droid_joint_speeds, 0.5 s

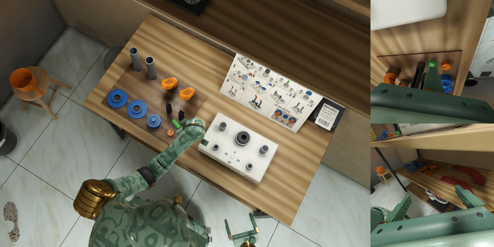R joints -25 21 4 84 132 -53 72, 287 -258 702, 68 63 -37, 70 -71 5, 110. L joints 31 -9 -17 92 39 -154 141, 494 168 888, 15 35 -92, -92 38 0, 0. Torso joints 354. Base. Camera 144 -47 2266, 26 15 -95, 51 -86 0

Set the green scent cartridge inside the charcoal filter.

[0.00, 0.00, 0.00, 0.00, 0.00, 0.00, 0.00, 0.00, -0.01, 0.14, -0.08, -0.08, 0.00, 0.23, -0.05, 0.70, 0.000, 0.000, 0.000, 0.000]
